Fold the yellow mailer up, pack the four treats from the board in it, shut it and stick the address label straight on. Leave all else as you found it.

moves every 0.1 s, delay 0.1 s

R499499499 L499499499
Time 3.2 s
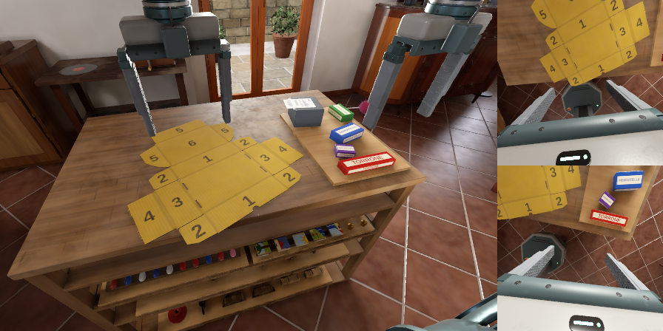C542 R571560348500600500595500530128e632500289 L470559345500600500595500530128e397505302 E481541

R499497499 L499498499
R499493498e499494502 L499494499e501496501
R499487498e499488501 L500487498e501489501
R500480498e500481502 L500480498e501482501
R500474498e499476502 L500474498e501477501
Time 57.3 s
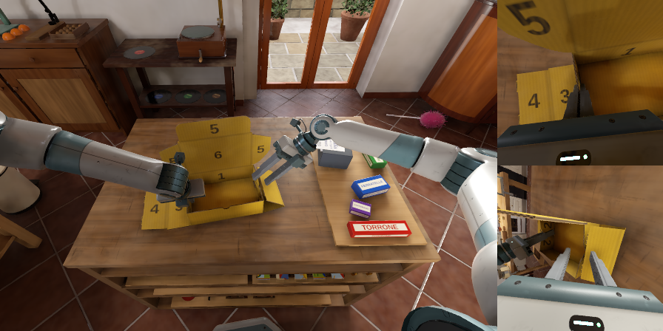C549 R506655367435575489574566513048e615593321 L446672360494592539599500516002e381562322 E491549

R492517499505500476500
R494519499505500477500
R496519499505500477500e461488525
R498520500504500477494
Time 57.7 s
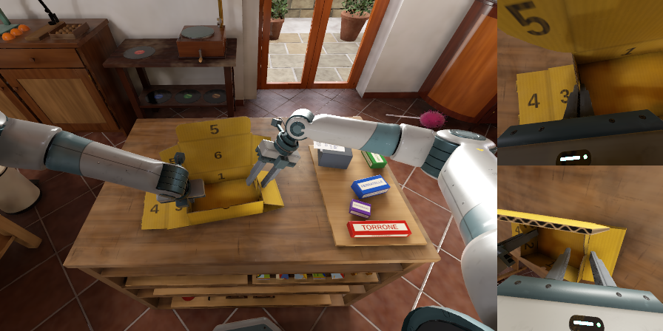C549 R503660366459591493590542515049e604589331 L446672360494592539599500516002e381562322 E491549

R500520500504500477500
R501520501504500477490
R503519501504500478500
R506518501504500479493
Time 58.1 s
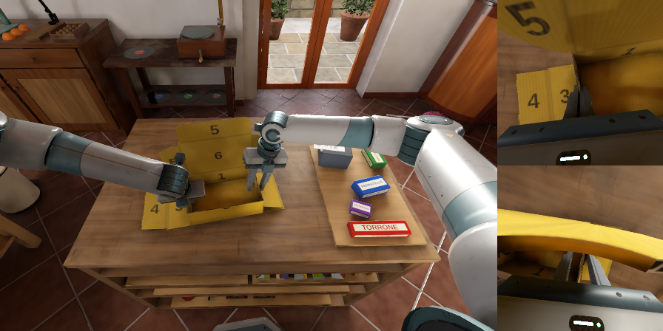C549 R503666366484599497597516517035e591585338 L446672360494592539599500516002e382562322 E491549

R509516502503500484500
R509513502502499491494
R511511502500499499500
R510508502499500505478
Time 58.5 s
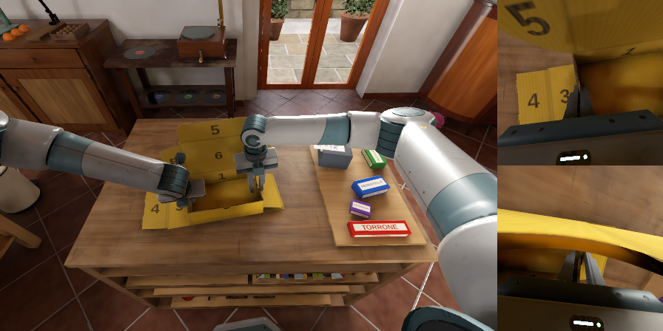C549 R505668367505600501598495517022e581584343 L447672361494592539599500516002e382563323 E491549

R509507502498500507500
R503506501498500508500
R500505500
R499505500499500503500
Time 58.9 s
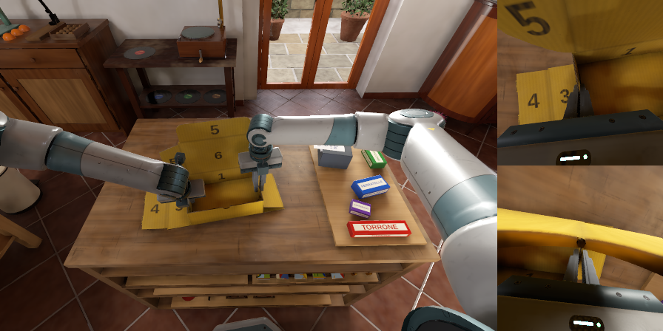C549 R507668368500600500598500517009e585584341 L447672360494592539599500516002e382562322 E491549

R498506499500500501500
R497506499500500499500 L499512497
hold
hold
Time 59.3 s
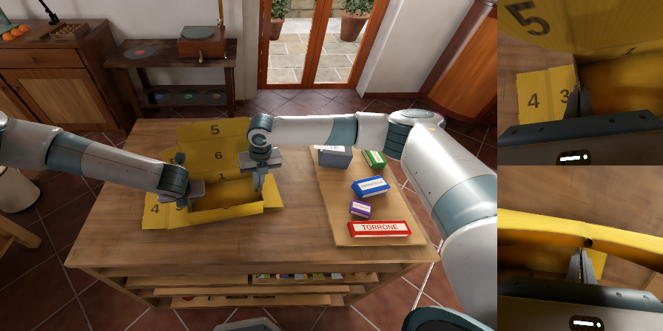C549 R506668367500600500599500517002e585584341 L447672360494592539599500516002e382562322 E491549

R500512500
R500517500
R500523500
R500529500
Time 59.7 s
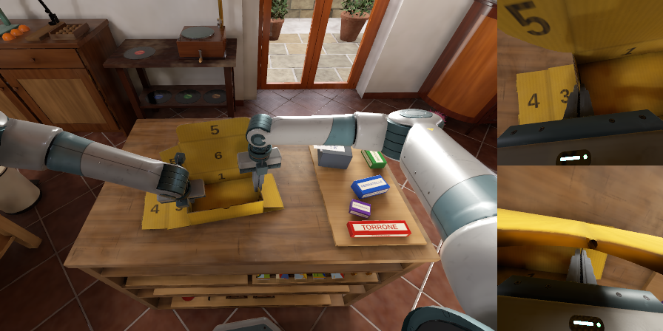C549 R506668368500600500599500517002e585584342 L446672360494592539599500516002e382563323 E491549

R500531500
R501533500
hold
hold
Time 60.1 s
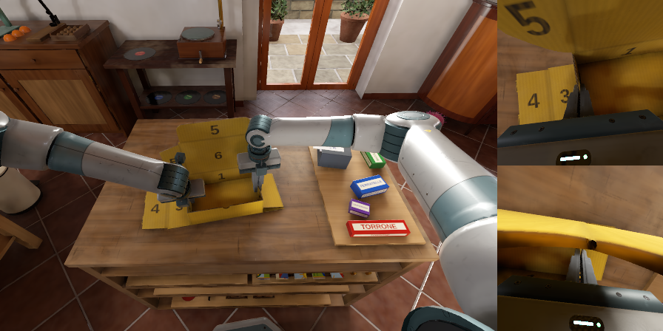C549 R505670369500600501599500517003e584586343 L446672361494592539599500516003e382563324 E491549

hold
hold
hold
R501509499e499501500
R500499500499499499527
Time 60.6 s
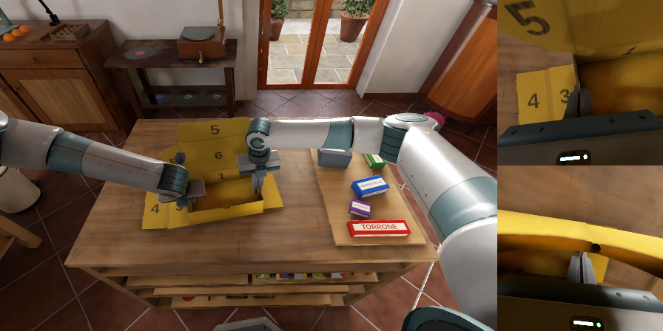C549 R505671368500600501599500517003e584586342 L447672361494592539599500516002e382563323 E491549

R501496499
R504490499499500499525
R507473499
R504454499500500500506
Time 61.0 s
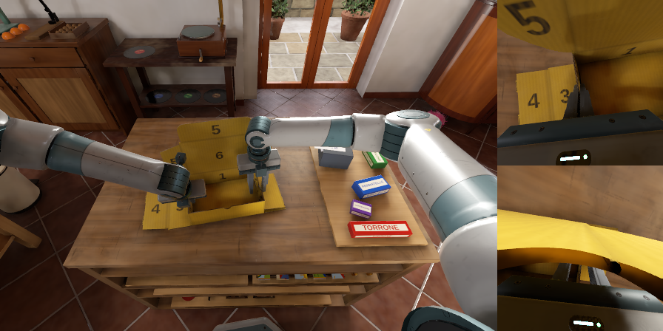C549 R506669367500600500599500517034e584585341 L447672359494592539599500515002e382562322 E491549

R507442501
R514440503e516464503
R530449505
R541461508
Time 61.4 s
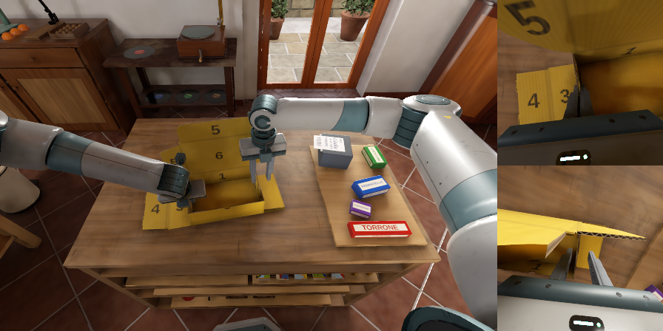C549 R509652367500600500599500517040e588576342 L447672360494592539599500515002e382562322 E491549

R535477506
R520489503
R507496501
hold
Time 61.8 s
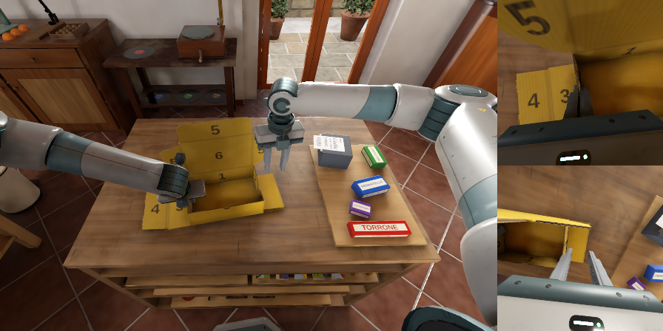C549 R519644369500600500599500517040e597569339 L447672360494592539599500515002e381562322 E491549

hold
hold
R488513497500500500460
R478526494
R474537493500501500500
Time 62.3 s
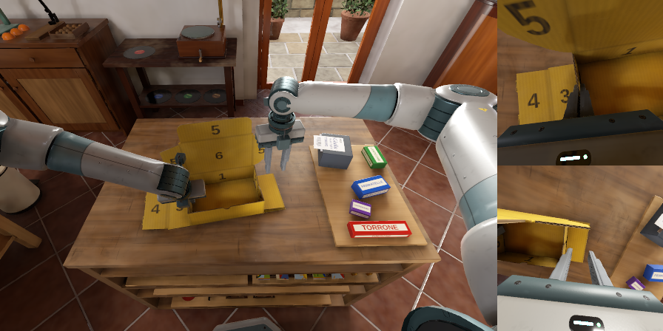C549 R519644369500600500599500517032e597570339 L447672360494592539599500515002e382562322 E491549

R477541494
R483541495
R488539497
R488528497
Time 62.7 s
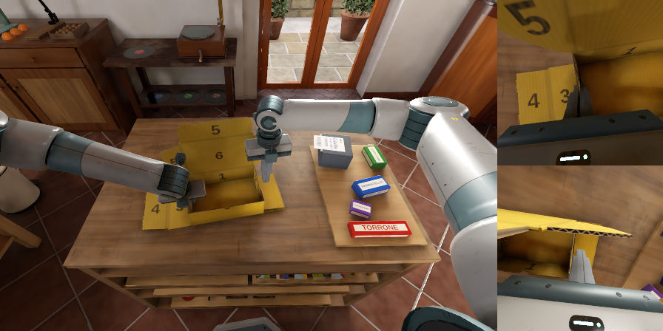C549 R511657367500600499599500516000e591577340 L447672360494592539599500515002e382562322 E491549

R486516497e487508502
R484506497
R482502496
R483501496
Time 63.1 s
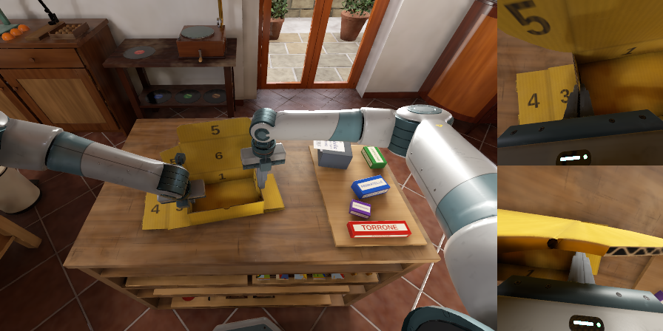C549 R508664367501600500599499516000e586581341 L447672360494592539599500516002e381563322 E491549

R492497499
R504482501
R513466502500500501540
R518455503
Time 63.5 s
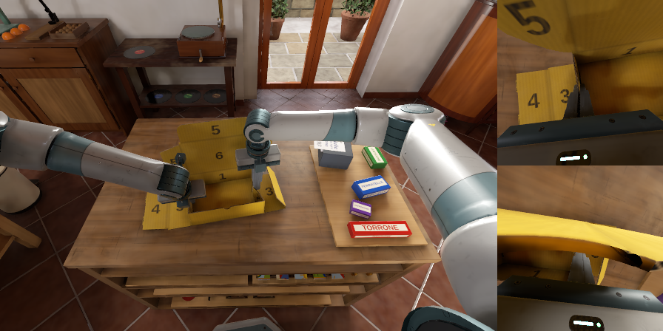C549 R505663366500600500599500516000e585581342 L447672359494592539599500515002e382563322 E491549

R520452503
R528459505
R535468507e529478493
R530481505
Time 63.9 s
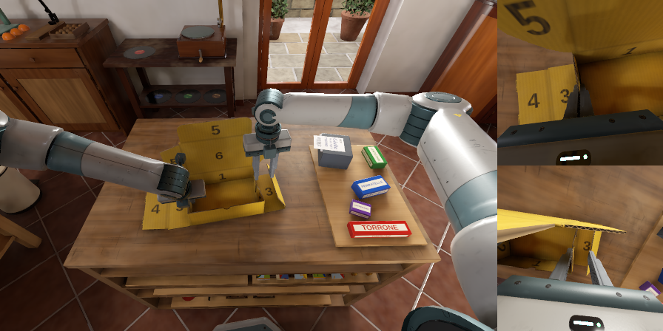C549 R512648367499600500599501516040e592573341 L447672360494592538599500515002e382563322 E491549

hold
hold
hold
hold
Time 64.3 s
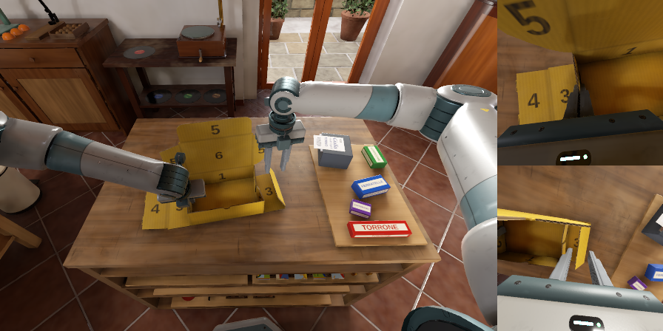C549 R519643368499600500599501516040e598569339 L447672360494592538599500515002e381562322 E491549

hold
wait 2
R498499500
hold
hold
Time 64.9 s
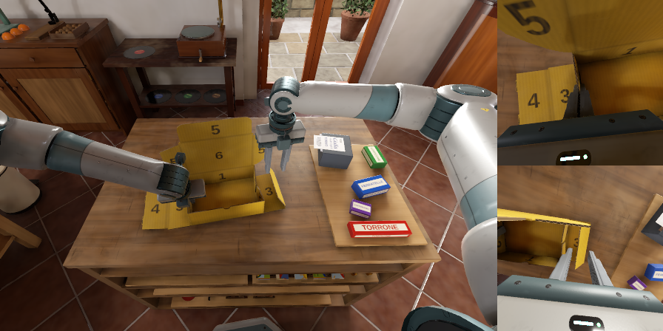C549 R519643368500600500599500516040e598569339 L447672360494592538599500515002e382562322 E491549

hold
R497503499502500493500
R494505498503500487500
R491507498504500481500
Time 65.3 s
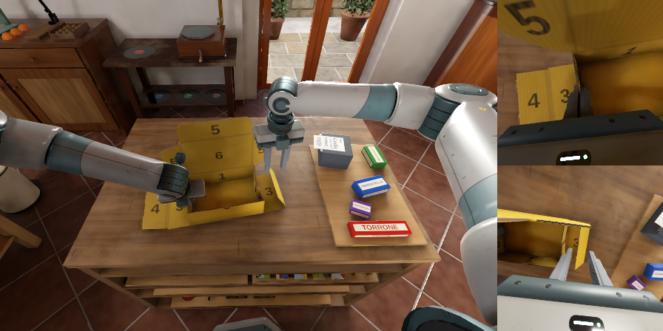C549 R519644368503600501599497516040e597569339 L447672360494592538599500515002e381562322 E491549

R491508498504500479500
R492508498504500479500
R492508498504500479500
R493507499504500479500e443492512
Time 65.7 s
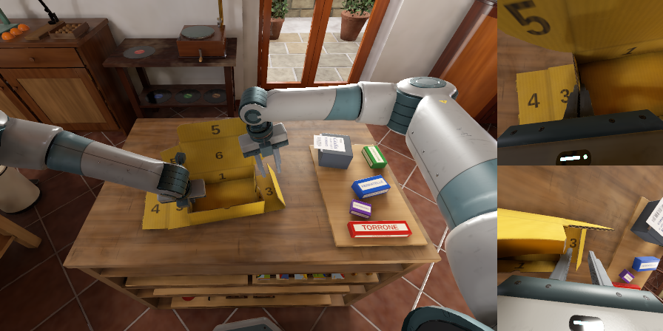C549 R516646368526597504595474516040e583568345 L447672359494592538599500515002e382562322 E491549

R495510499504500480500e445488510
R502518501504500486500e464496505
R510528501502500492500e485510500
R517537502e502519497
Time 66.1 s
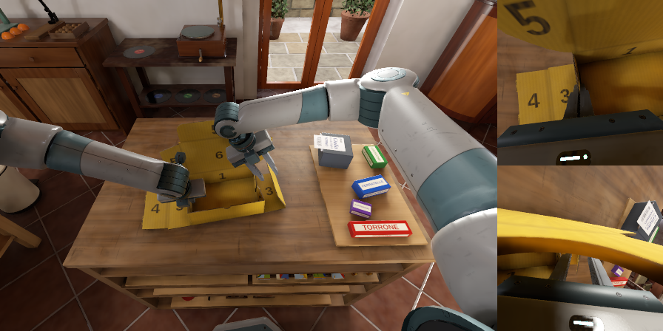C549 R516650368545589507588455514040e566566349 L447672359494592538599500515002e382562322 E491549

R519540503e508522496
R516532503e507516497
R510521502e504511498
Re502505499
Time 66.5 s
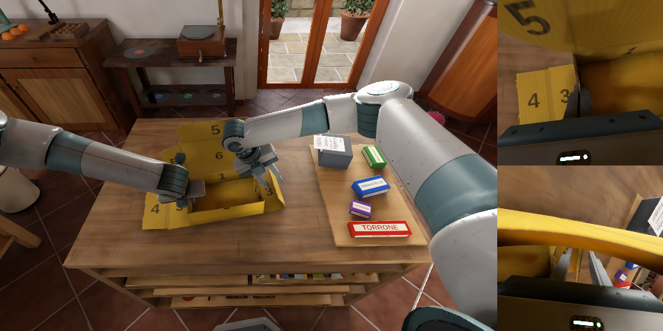C549 R521663368546588507587453514040e567572347 L447672359494592538599500515002e382562322 E491549

R502504500
hold
R500500500500500500460
hold
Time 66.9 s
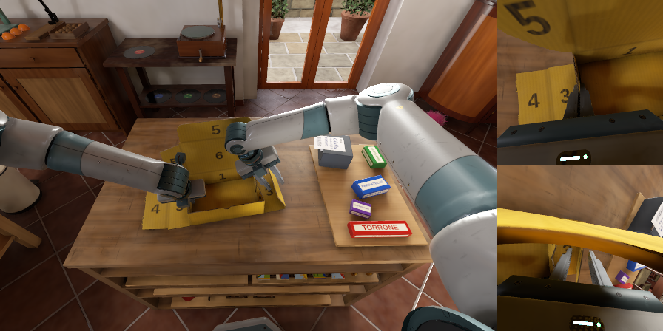C549 R522664369546589507587454514040e568573347 L447672359494592538599500515002e382562322 E491549

hold
hold
R499499499
R498495499500500501500
R497489499500500502500
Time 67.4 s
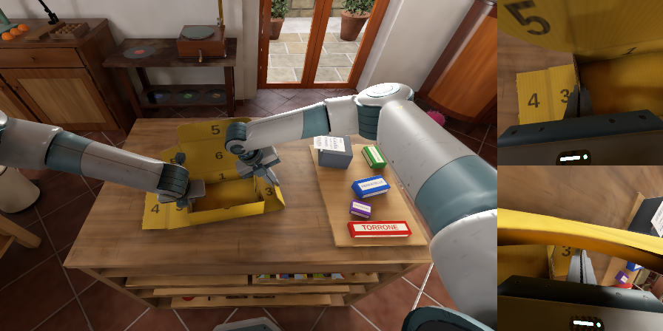C549 R522664369546588507587453514002e568573347 L447672359494592538599500515002e382562322 E491549

R495482499499500505500
R493477498499500506500
R489474498499500507500
R485473497499500507500
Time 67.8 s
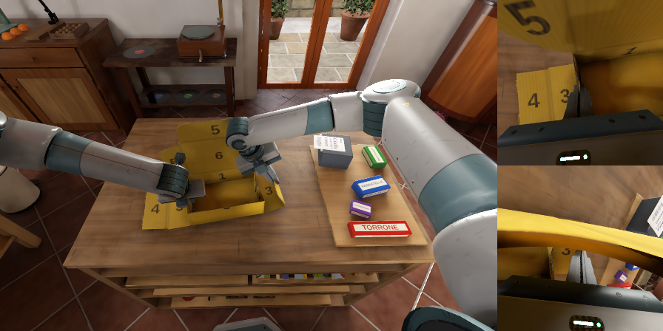C549 R521660369543590507589456514002e570571347 L447672359494592538599500515002e382562321 E491549

R481474496499500507500
R477476495499500507500
R473480495
R471483495
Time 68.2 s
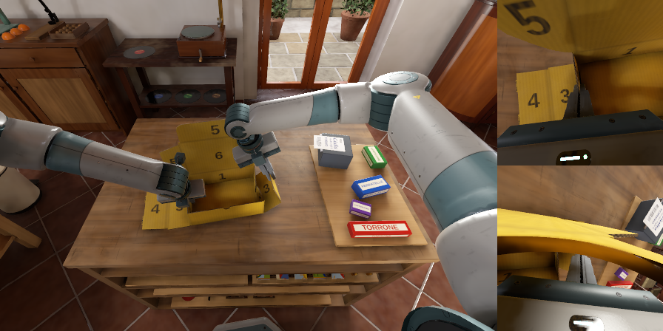C549 R517652368537593506592463515002e572567348 L447672359494592538599500515002e381562322 E491549

R475489495
R483493497
R497500499500500500500
R511505502501500498500e502498500
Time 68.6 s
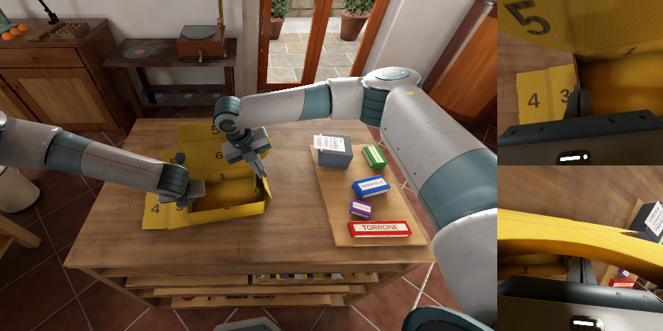C549 R509647367535593506592464515002e567565349 L447672359494592538599500515002e382562322 E491549

R520511504501500496500e507502499
R523513504501500495532
R518512503501500496500
R511506502501500498540
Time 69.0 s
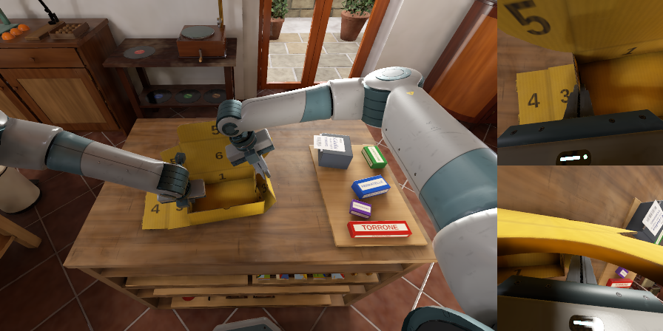C549 R514650367539592506591461515010e568565348 L447672360494592538599500515002e382562322 E491549

R504493501500500503500
R499480500499500508506
R497468499498500512500
R498463499497500516500
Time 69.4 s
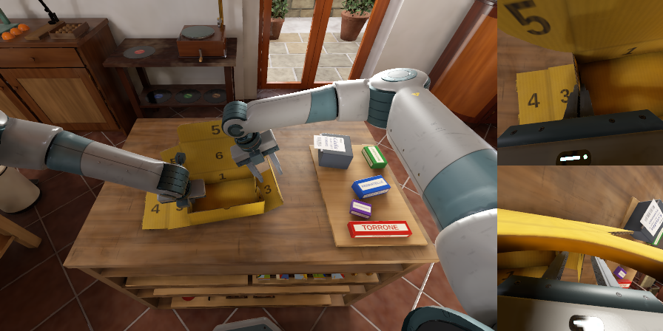C549 R517649368537593506591462515056e572565348 L447672359494592538599500515002e382562322 E491549

R504470501496500519500
R510482502495500521500
R515494503495500522500e560505480
R518500503495500523460e561508476
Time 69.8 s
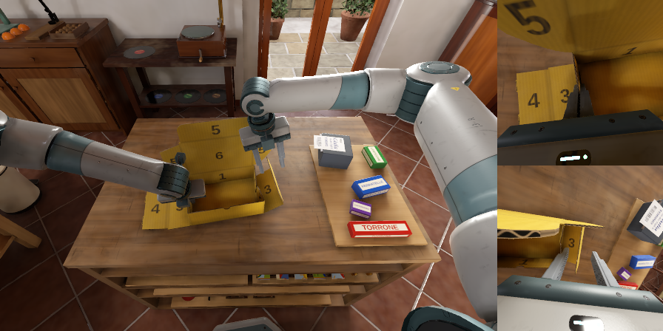C549 R517640368518598503597482516056e586561345 L447672360494592538599500515002e382562322 E491549

R522504504496500523460
R525508504496500523460
R527515505496500523480
R527521505496500523500
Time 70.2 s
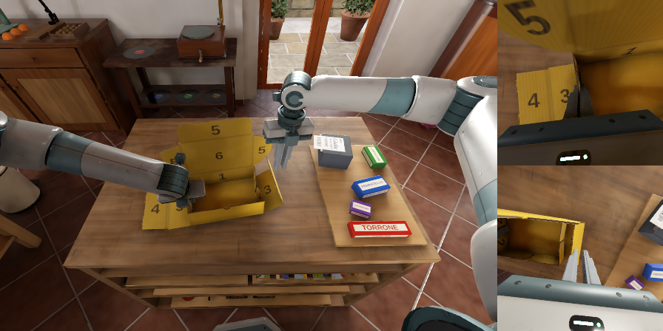C549 R524641369492600499598508516012e606565335 L447672359494592538599500515002e382562322 E491549

R522529504496500523500
R515535503496500523500
R509540502496500523500
R505540501496501522500
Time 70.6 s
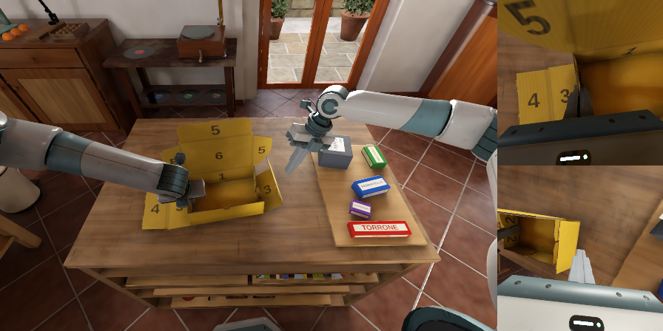C549 R531649370466594494593534516000e621574323 L447672360494592538599500515002e381562322 E491549

R503530501497501515500
hold
R499505501500500503500
R499501500
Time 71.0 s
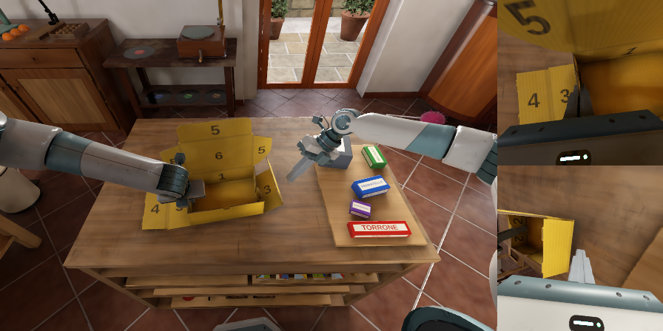C549 R533660370448585491584552513000e625583317 L446672360494592538599500515002e381562322 E491549

hold
hold
hold
R489513497499500504500
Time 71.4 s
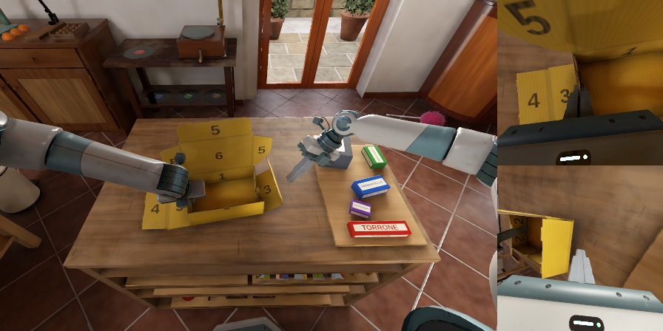C549 R533660371448585491584553514000e625583316 L447672360494592538599500515002e381562322 E491549

R480525495498500509500
R473526493498500511500e489525500
R471516494498501511500e490520500
R473500495499501510500
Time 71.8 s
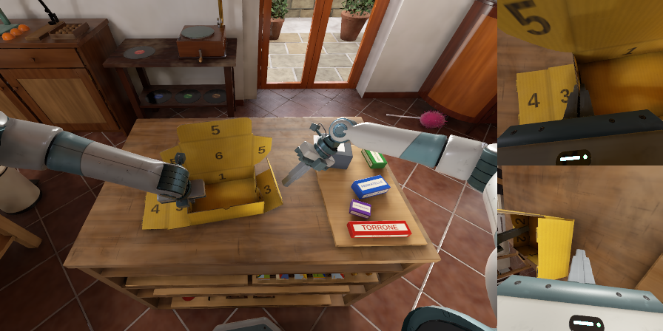C549 R528666370442581490580559513000e623588316 L447672360494592538599500515002e381562322 E491549

R477489495499501509500
R479483496499500508500
R478483495499500507500
R476483495
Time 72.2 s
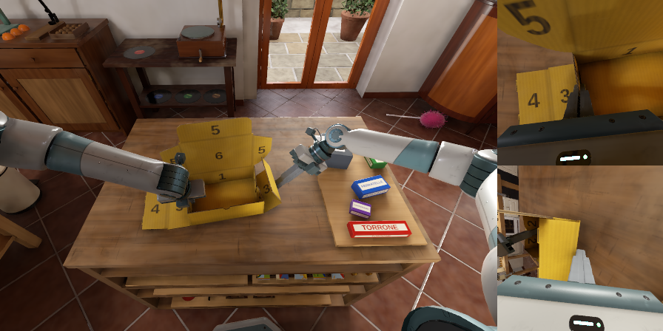C549 R521665368433574490573567512000e622591316 L447672360494592538599500515002e381562322 E491549

R476483495499500502512
R478482496
R481482496500500501540
R482485497500500501537
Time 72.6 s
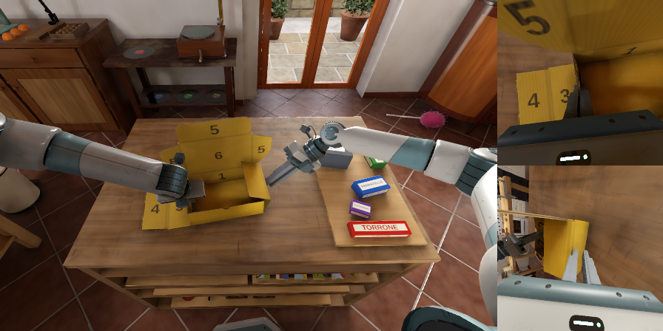C549 R514660367431571489571570511012e620591318 L447672360495592538599499515002e381562321 E491549

R480487496500500500511
R476493495501499494500
R472498494503499487500e475483526
R471506494504499481500
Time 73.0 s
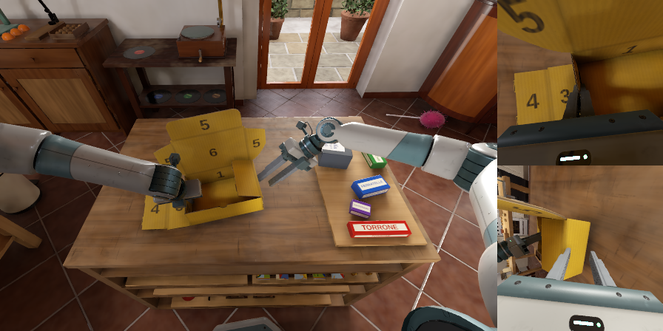C549 R510656367433573489572568511047e618589320 L446672360500592539599494514004e377563319 E491549

R471513492504499478500
R474518492504499477500
R476520492504499477504
R478521493504498477500
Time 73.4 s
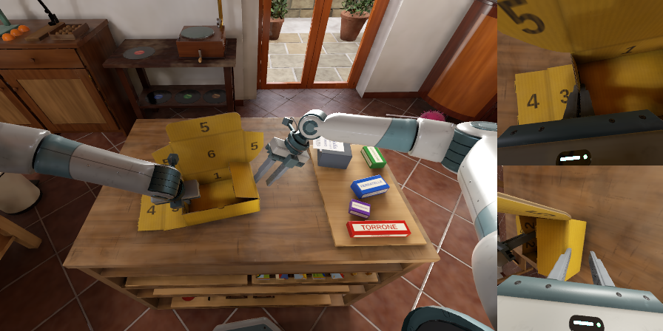C549 R508659367453588493587548513044e610582329 L443672359495592539599498516003e377562320 E491549

R482521495504498478500
R482528495504499478500
R483535495504499477491
R497501502499500502500 L497502502500500500500 B500500500
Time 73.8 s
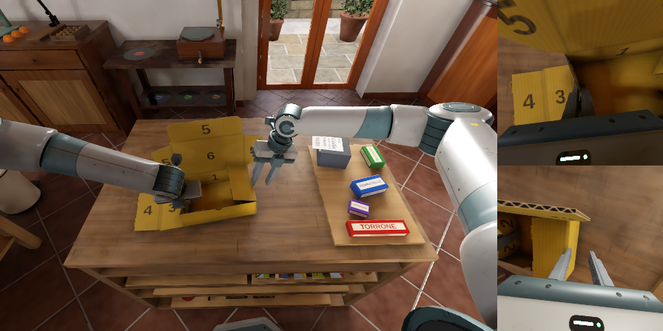C549 R507660369477597497596524515042e598577339 L443673361493592539599501516006e379563322 E491549

R500494502498500508515 B500500500
L496502502500500500500
hold
hold
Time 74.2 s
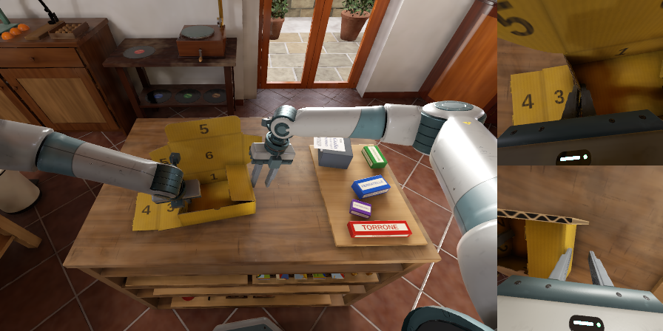C549 R508661367477597496596523515042e599577336 L444672359495592539599499515007e379562319 E491549

R499495498
hold
hold
hold
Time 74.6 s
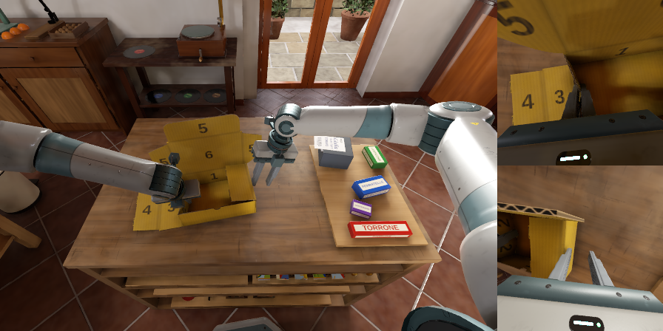C549 R508660367476597496596524515042e601577336 L444672359495592539599499515006e378562319 E491549

hold
hold
hold
R509500500500500504500
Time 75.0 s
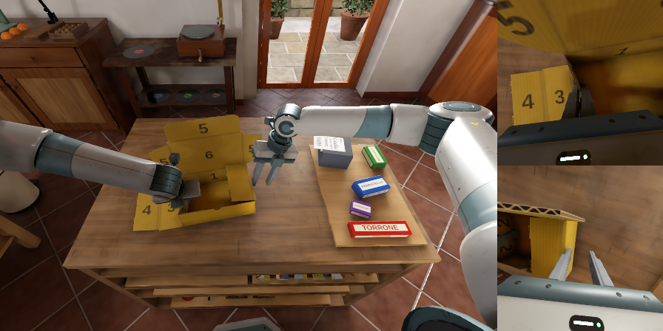C549 R508660367476597496596525515042e600577336 L444672359495592539599499516006e379562319 E491549

R520500502499500507504 L500502499
R534499505498500511500 L500500499
R542495508497499515515 L499499498
R543487508497500517500 L499498498500499501500
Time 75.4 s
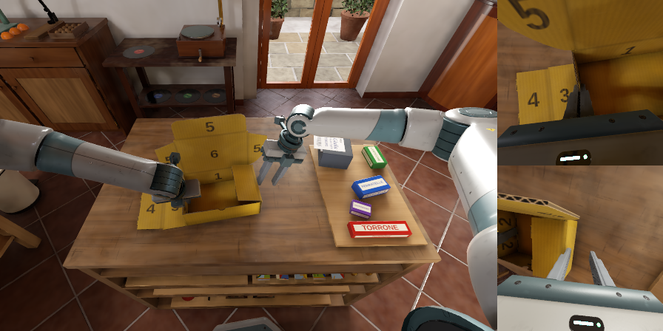C549 R515660368468595495593532515059e607578332 L444672359494592538599500515002e379561319 E491549

R538480507497500518530 L499497498500498501500
R529473505497500518500e535498473 L499497499
R520470503497500518500e527500477
R508468501496500519500e520500482
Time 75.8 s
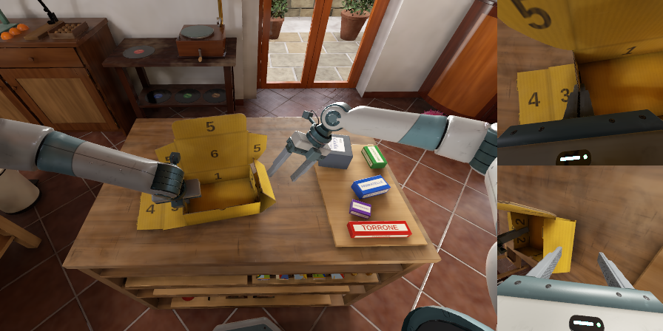C550 R526654370450586492585551514090e621578321 L443671358492592538599501517002e379561320 E491549

R496470498496500518500
R479475495497500517500 L499503499
R466482492497500515500 L499506498
R469489493498500510500 L500509498
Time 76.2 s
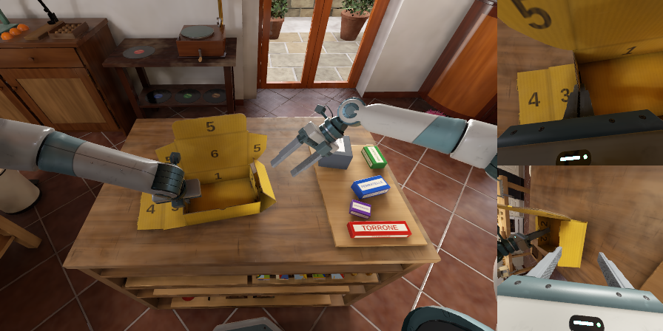C549 R524645370434574489573567512090e627579316 L443672359493592538599501517002e379561320 E491549

L500510497
L500511497
hold
R499500500
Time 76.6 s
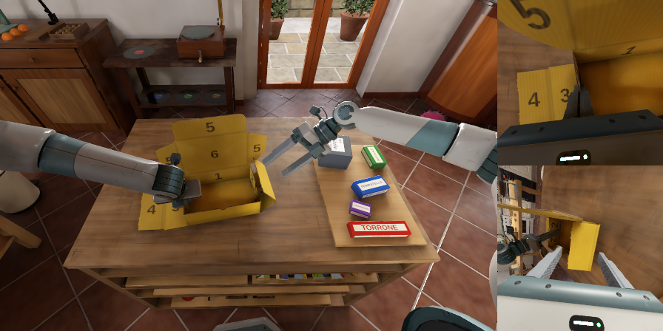C549 R518643369429569488568572512090e625582317 L444672359493592538599500517002e379563320 E491549

hold
hold
R488514498500500499500 L499510497
R478529496500499498500
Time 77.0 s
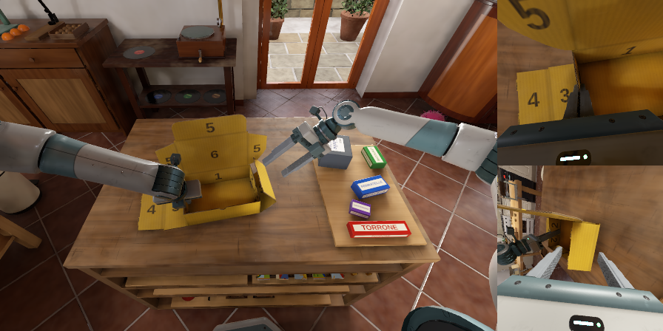C549 R518643369429569488568572511090e625582317 L444672359493592539599500517002e379563320 E491549

R470538494
R469535494
R472519494
R477503495500501500482e487501510
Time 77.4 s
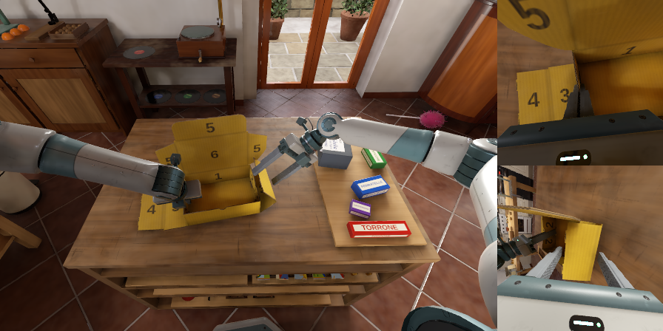C549 R509654368430570487569571512090e619588320 L444672359493592539599500517002e379563320 E491549

R481494496e491495509
R485494497500500499475e492495508
R485499497501500498500
R486503497501500496490
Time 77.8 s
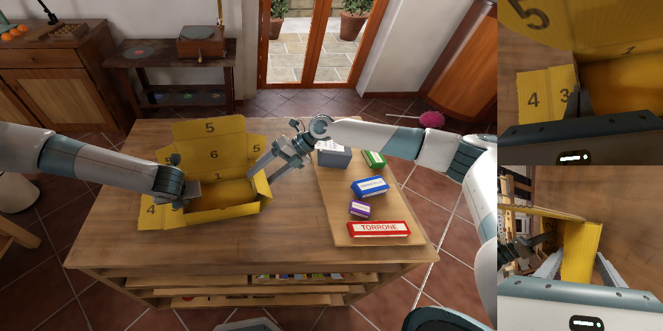C549 R504654367431572488571570512077e615587323 L443672359493592539599500517002e378563320 E491549

R487507497502500493490
R488510497502500490490
R487515497503500486490
R486519497503500484490
